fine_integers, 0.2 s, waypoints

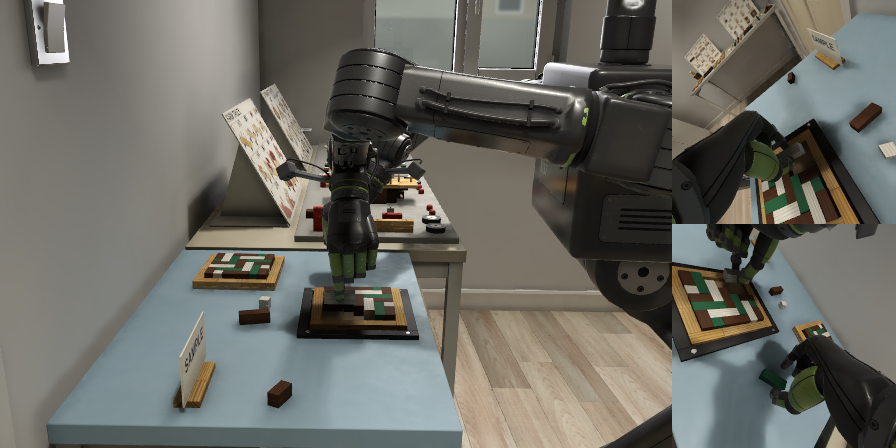R 413 -179 37, 0 0 -100, 78 63 0, 20, tips 15 22 124, 15 71 125, 6 44 74, -10 40 66, -21 39 59. L 405 30 54, 0 1 -100, 12 -99 -1, 3, tips 15 -34 124, 16 -60 125, 7 -45 63, -10 -42 56, -22 -42 51. Base. Camera 318 912 419, 10 -95 -28, -99 -11 1
41347,-17892,3732,13546,28340,-39,2016,1514,2212,12397,1529,7099,12530,641,4358,7422,-964,3999,6573,-2134,3912,5945,40518,2951,5446,-31302,-1881,67,322,1549,-3429,12441,1604,-6003,12510,656,-4498,6251,-996,-4237,5605,-2191,-4192,5098,0,0,0

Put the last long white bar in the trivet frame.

41362,-17836,3760,13490,28340,-78,2018,1526,2190,12399,1520,7110,12527,635,4357,7370,-967,3990,6573,-2122,3900,5943,40504,3020,5074,-31359,-1854,114,82,1700,-4602,12104,1764,-4896,12145,654,-4500,6242,-1043,-4184,5644,-2155,-4198,5111,-9,50,2
